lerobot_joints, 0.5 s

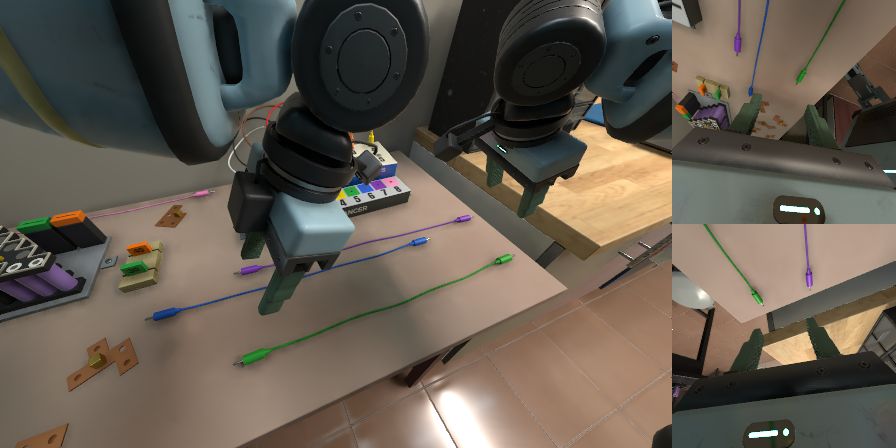R joints 159 46 -108 112 94 -107 -38, 501 -303 949, 14 -43 -89, 99 14 9, 60. L joints 154 8 -95 102 123 -110 25, 388 55 955, -8 44 -90, -92 -37 -10, 60. Torso joints 265. Base. Camera 237 -8 1169, 71 -7 -70, -10 -99 0
{"right_j1.pos": 158.9, "right_j2.pos": 46.1, "right_j3.pos": -107.7, "right_j4.pos": 111.7, "right_j5.pos": 93.6, "right_j6.pos": -106.6, "right_j7.pos": -37.6, "right_grip.pos": 54, "left_j1.pos": 153.9, "left_j2.pos": 8.5, "left_j3.pos": -94.5, "left_j4.pos": 101.6, "left_j5.pos": 122.6, "left_j6.pos": -110.5, "left_j7.pos": 24.6, "left_grip.pos": 54, "t1.pos": 265.3, "forward.pos": 0.0, "left.pos": 0.0, "turn_left.pos": 0.0}

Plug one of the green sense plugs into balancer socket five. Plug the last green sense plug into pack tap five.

{"right_j1.pos": 156.5, "right_j2.pos": 47.2, "right_j3.pos": -113.6, "right_j4.pos": 124.3, "right_j5.pos": 86.9, "right_j6.pos": -109.0, "right_j7.pos": -35.5, "right_grip.pos": 54, "left_j1.pos": 151.9, "left_j2.pos": 5.2, "left_j3.pos": -101.9, "left_j4.pos": 107.1, "left_j5.pos": 125.4, "left_j6.pos": -107.8, "left_j7.pos": 20.9, "left_grip.pos": 54, "t1.pos": 264.5, "forward.pos": -0.1, "left.pos": 0.1, "turn_left.pos": 0.0}
